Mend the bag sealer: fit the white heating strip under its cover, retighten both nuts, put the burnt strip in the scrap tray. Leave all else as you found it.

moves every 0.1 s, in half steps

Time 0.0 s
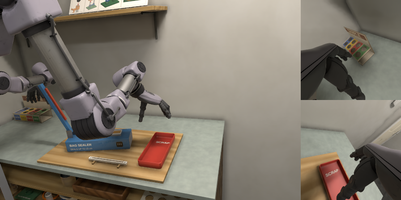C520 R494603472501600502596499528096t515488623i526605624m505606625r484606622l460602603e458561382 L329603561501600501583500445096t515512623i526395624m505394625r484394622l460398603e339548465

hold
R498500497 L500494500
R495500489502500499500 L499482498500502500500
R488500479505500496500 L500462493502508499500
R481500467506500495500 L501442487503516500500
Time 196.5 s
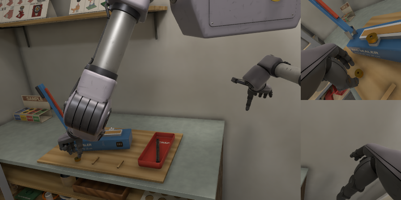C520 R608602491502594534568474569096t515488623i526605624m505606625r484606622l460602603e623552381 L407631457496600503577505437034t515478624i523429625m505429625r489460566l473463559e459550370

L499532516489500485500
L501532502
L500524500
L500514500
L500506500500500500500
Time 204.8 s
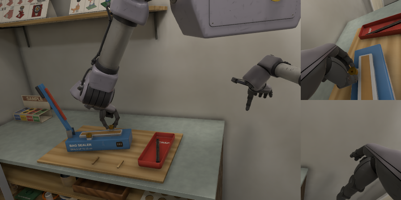C520 R608602491502594534568474569096t515488623i526605624m505606625r484606622l460602603e623552381 L440619493500600501405500468019t516470624i522436625m505438625r488457556l472460551e453552420

L496500498498618501500
L497500500498616501500
L497500500498616501500
L497498500497612502500
L497498500497594502500
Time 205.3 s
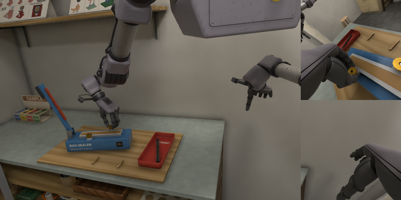C520 R608602491502594534568474569096t515488623i526605624m505606625r484606622l460602603e623552381 L440619493501600501422500562019t515470624i522436625m505437625r488457556l472460551e464543450

L497498500497568502500
L497498500498538501500
hold
hold
hold
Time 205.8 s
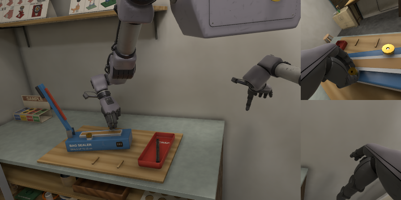C520 R608602491502594534568474569096t515488623i526605624m505606625r484606622l460602603e623552381 L440619493501600500445500584019t515471624i522436625m505437625r488457556l472460551e469541455

L497498500498494501500t500492498i500504499m500506498
L498498501498486501500t501500500i500501500m500501500
L496498501501468502500t500501500i500499500m500499500
L497498500501446502500i500499500
L497500500500418500500t500501500i500499500m500500499
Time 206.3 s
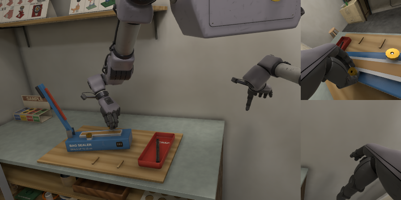C520 R608602490501594534568474569096t515488623i526605624m505606625r484606622l460602603e624552381 L440619493500600500430500571023t515472625i522435625m505434626r488457556l472460551e466542452

L500500500500398500500i500499500m500500499
L500500500502388499500t500505500i500495500m500496499
L500500497502384499500i501495499m500495499r500502505l500501504
L502498499502384499500t500503500i500495500r500503506
L504498499502386496500i500499500m500499500r500502508l500501505
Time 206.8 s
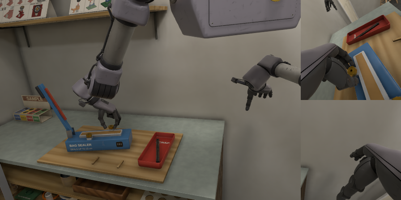C520 R608602491501594534568474569096t515488623i526605624m505606625r484606622l460602603e624552381 L439619493498600499401498484033t515477625i523429625m505429625r488459560l473461554e455551427

L504498499502384496500l500501505
L503498498503384498500r500500504
L504498499502382499500i500501500l500501503
L506500501502386499500
L505500504503386500500
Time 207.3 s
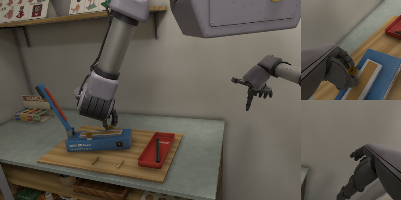C520 R608602490501594534568474569096t515488623i526605624m505606625r484606622l460602603e624552381 L440619493500600498460498408032t515477625i523429625m505429625r489460566l473463559e457556399

L504500502503384500500
L504498502503386500500
L502498503503382500500
L504498502501382502500
L502500503501384502500
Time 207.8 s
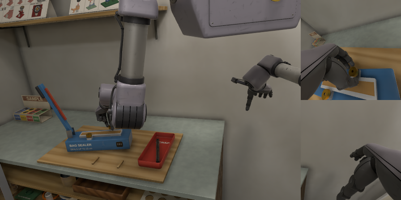C520 R608602490502594534568474569096t515488623i526605624m505606625r484606622l460602603e623552381 L440619493501600499556499417032t515477625i523430625m505429625r489460566l473463560e481564397

L501498504500382503500
L501498504500382503500
L501498504500382503500
L500500503500386503500
L500500503500382500500
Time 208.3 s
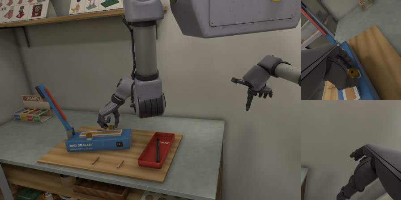C520 R608602490502594534568474569096t515488623i526605624m505606625r484606622l460602603e623552381 L440619494500600500600500503032t515477625i523430625m505429625r489460566l473463560e493564418

L500498500500384500500
L499498498498384501500
L498498501498388501500
L498496501497408500500
L500496500497430500500
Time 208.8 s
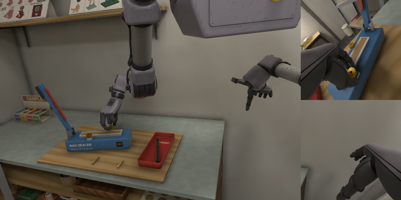C520 R608602491501594534568474569096t515488623i526605624m505606625r484606622l460602603e623552381 L440619494500600501556499583032t515477625i523430625m505429625r489460566l473463560e487555442

L500498497497462500500
hold
hold
hold
Lt500498500i500502500m500501500
Lt500494500i500505500m500504500
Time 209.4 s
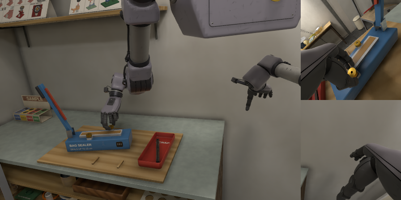C520 R608602491501594534568474569096t515488623i526605624m505606625r484606622l460602603e624552381 L440619494500600500542500591032t515476625i523430625m505430625r489460566l473463560e484552446

L500500500500504500500m500504500
L500500500500506500500t500495500i500505500m500504500
L500502500500508500500t501500500i500505500m500504500
L500502500500514500500i500505500m500505500
L503500500500524500500t501496499i500501500m500501500
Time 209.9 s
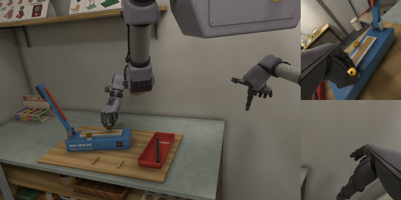C520 R608602490501594534568474569096t515488623i526605624m505606625r484606622l460602603e623552381 L440619494500600500547501588022t515473625i522437626m505435625r489460566l473463560e485553445

L503500500502536499500t501488497i500503499m500502499r500500498l500500498
L501502502502554499500t501482495i500506498m500505498r500500497
L500502500500570500500t500483495i499510497m500508497r500500497l500500497
L502502499500588500500t500483495i499510497r500500497
L502500499501600502500m500508497r500500497l500500498
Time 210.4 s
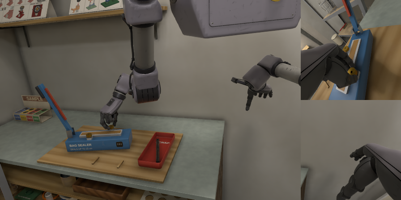C520 R608602491502594534568474569096t515488623i526605624m505606625r484606622l460602603e624552381 L440619494501600500585500553019t515470624i522437626m505435625r489460562l473463557e491559432

L502500499501606502500r500500497l500500498
L500502497501606502500r500499497l500500498
L500502497500608500500
L499500496502608499500r500499497l500499498
L498500497502608499500
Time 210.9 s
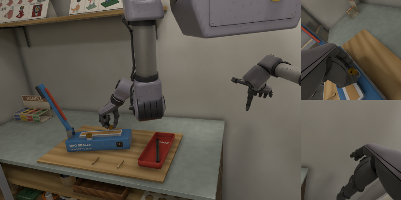C520 R608602491501594534568474569096t515488623i526605624m505606625r484606622l460602603e624552381 L441619494500600499593499463019t515470624i522437625m505435625r488459558l473462554e491565408

L498502497502608499500
L498502497502610499500r500499499l500499498
L496500498502608499500
L496500498502608499500
L496500498502608499500
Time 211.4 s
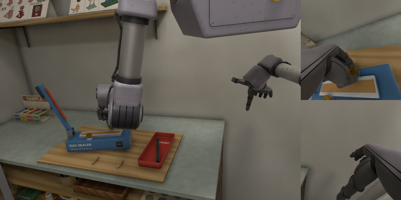C520 R608602490501594534568474569096t515488623i526605624m505606625r484606622l460602603e624552381 L441619493500600499524499403019t515470624i522437625m505436625r488458556l472461551e473562394

L494500499502608499500
L494502499499608498500
L494500499499608498500
L494500499500608497500
L494500502500606497500
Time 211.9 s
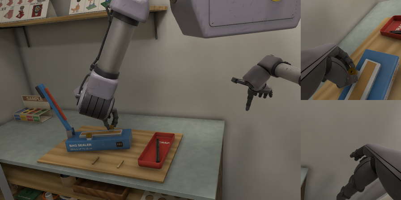C520 R608602490501594534568474569096t515488623i526605624m505606625r484606622l460602603e624552381 L441619493499600500436499423019t515470624i522437625m505436625r488458556l472461551e454554404

L494500502499608498500
L495500504499608498500
L495500504499608498500
L497500502497606500500
L498500504497604500500
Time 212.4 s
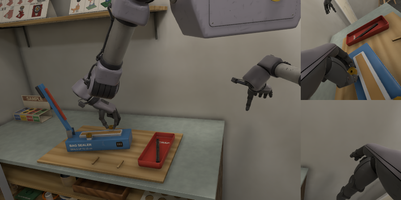C520 R608602490502594534568474569096t515488623i526605624m505606625r484606622l460602603e623552381 L440619493500600501400500506019t515469624i522436626m505435625r488458556l472461551e457549433

L500500503497588500500
L500498503498566501500
L501498502498536501500
hold
L501500502
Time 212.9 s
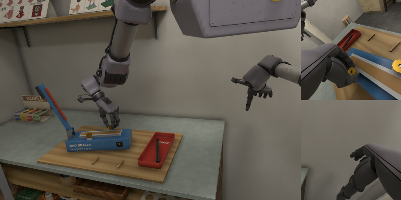C520 R608602490502594534568474569096t515488623i526605624m505606625r484606622l460602603e623552381 L440619493500600500415500553019t515469624i522436626m505435625r488458556l472461551e463544448

hold
Lt500488497i499508498m500507498l500499500
L501500502500494500500t500496499i500503499m500502499
L501500502500486500500t500501500i500499500m500499500l500501500
L500500500500468500500l500501500
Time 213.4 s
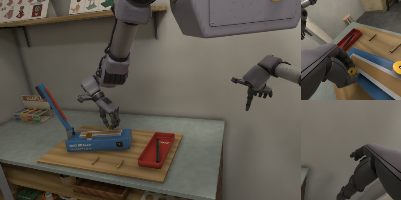C520 R608602490501594534568474569096t515488623i526605624m505606625r484606622l460602603e624552381 L440619493500600500413500549021t515470624i522435626m505434625r488458556l472460551e462544447

L500500500500448500500i500499500m500499500
L499502498500422500500t500501500i500499500m500499500
L499502498500402500500t500503500i500498500m500497500
L500500497502390499500t500506500i500495500m500495500r500501503l500501502
L500500497502386499500t500505500i500495499m500497500r500501505l500501505
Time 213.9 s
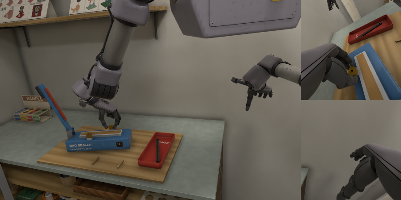C520 R608602491501594534568474569096t515488623i526605624m505606625r484606622l460602603e624552381 L440619493499600499402499481029t515474624i522431626m505430625r488458556l473461552e455551426

L502500499502388499500i500498499m500499500r500501505
L503500500503388500500r500501506l500501505
L503500500503386500500i500501500r500501505l500500504
L502502499503386500500r500501504
L500500500503386500500
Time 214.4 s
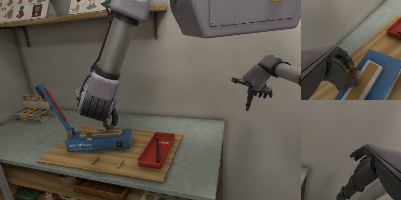C520 R608602490501594534568474569096t515488623i526605624m505606625r484606622l460602603e624552381 L440619493500600499462499407033t515477624i523429625m505429625r489460565l473462559e458556398

L501500502501386502500
L501500502501388502500
L501500502501386502500
L501500502500386503500
L500500503498388504500
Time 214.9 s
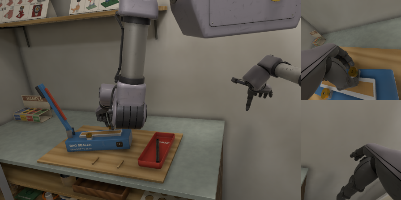C520 R608602490502594534568474569096t515488623i526605624m505606625r484606622l460602603e623552381 L441619493502600500557499418033t515477624i523429625m505429625r489460566l473462559e481564397

L500500503498388504500
L500500503498386504500
L500500503498386504500
L500500503498388504500
L498500501497388502500
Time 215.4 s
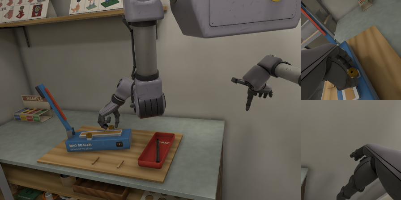C520 R608602490502594534568474569096t515488623i526605624m505606625r484606622l460602603e623552381 L440620494501600501600499503033t515477624i523429625m505429625r489460566l473462559e493564417

L498498501498386501500
L498496501497386500500
L497498500496390501500
L497498500496410501500
L499496498497434500500
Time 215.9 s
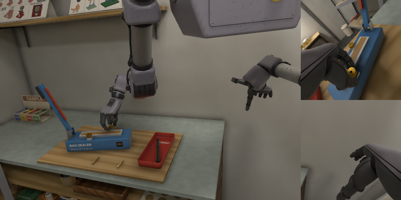C520 R608602491501594534568474569096t515488623i526605624m505606625r484606622l460602603e623552381 L440620494500600501557499582033t515477624i523429625m505429625r489460566l473462559e487555442

L500498497497464500500
hold
L500500500
hold
Lt500498500i500501500m500502500
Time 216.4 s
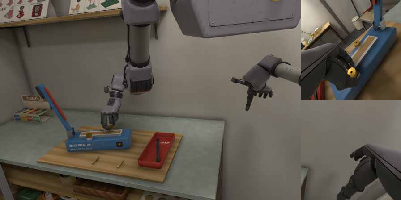C520 R608602490501594534568474569096t515488623i526605624m505606625r484606622l460602603e624552381 L440619494500600500543500590033t515477624i523429625m505429625r489460566l473462559e485552445

Lt500495500i500504500m500505500
L500500500500502500500m500505500
L500500500500504500500t500495500i500504500m500505500
L501500502500506500500t500496500i500504500m500505500
L503500500500508500500t500501500i500504500m500501500
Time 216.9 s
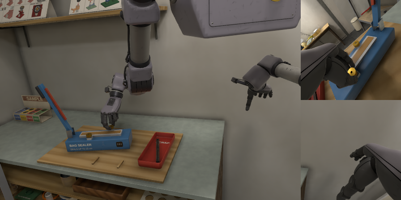C520 R608602490501594534568474569096t515488623i526605624m505606625r484606622l460602603e623552381 L440619494500600500546500589022t515472625i522435625m505435626r489460566l473462559e485553445

L502500499500514500500t500501500i500504500m500500499
L500500500500524500500t500496499i500501500m500503499
L501500502500536500500t501489498i500503499m500506498r500500498l500500499
L501500502500554500500t501489497i500504498m500507498r500500497l500500497
L500500500502572499500t501489497i500506498r500500497
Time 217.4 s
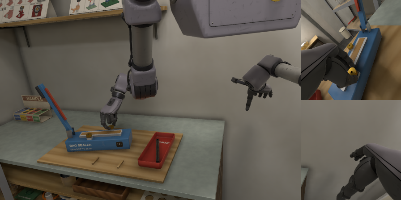C520 R608602491502594534568474569096t515488623i526605624m505606625r484606622l460602603e623552381 L440619494500600500572500569020t515471624i522436625m505435626r489460564l473462557e488556439

L500500500502592499500t500489497m500508497r500500497l500500498
L502500499501606502500t500488496r500500497l500500498
L502500499501614502500t500488497r500500497l500500498
L502500499501616502500t500487496i500506498r500500497l500500498
L499500498500616500500t500485496i499507498m500509497r500499497l500499498
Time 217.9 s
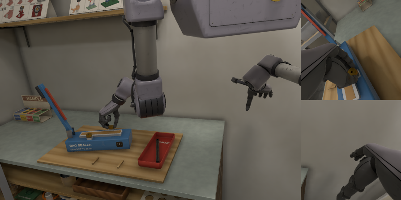C520 R608602490501594534568474569096t515488623i526605624m505606625r484606622l460602603e624552381 L441619494500600499598500483020t515471624i522437625m505436625r489460559l473462554e493564415

L500500497502616499500t501483495i499508498l500499498
L499500498502618499500r500499498l500499498
L499500498502616499500r500499499l500499498
L498500497502614499500t500483495m500509496r500499499
L498500497502616499500
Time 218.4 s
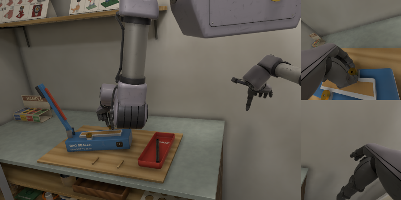C520 R608602491501594534568474569096t515488623i526605624m505606625r484606622l460602603e624552381 L441619493499600500537500407019t516471624i522437625m505436625r488458556l472460551e479563396

L496500498500618497500
L496500498500618497500
L496500498500618497500
L494500499499616498500
L494500499499616498500
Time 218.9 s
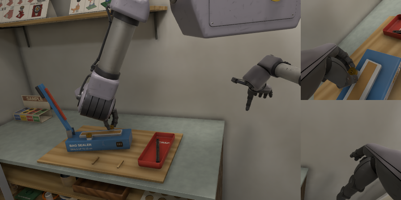C520 R608602490501594534568474569096t515488623i526605624m505606625r484606622l460602603e624552381 L441620493498600500439499421019t515470624i522436625m505436625r488458556l472460551e456555401

L496500501498616497500
L494500502498616497500
L494500502498618497500
L497500502499618498500
L497498502497614500500
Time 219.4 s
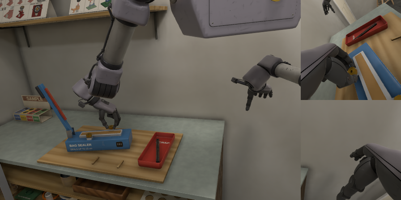C520 R608602490502594534568474569096t515488623i526605624m505606625r484606622l460602603e623552381 L440620493500600501400500509019t516469624i522436625m505436625r488458556l472460551e456550431

L500498503497594500500t499485495r500499499l500499500
L500498503497568500500
L500498503497538500500
hold
L501498502498502501500
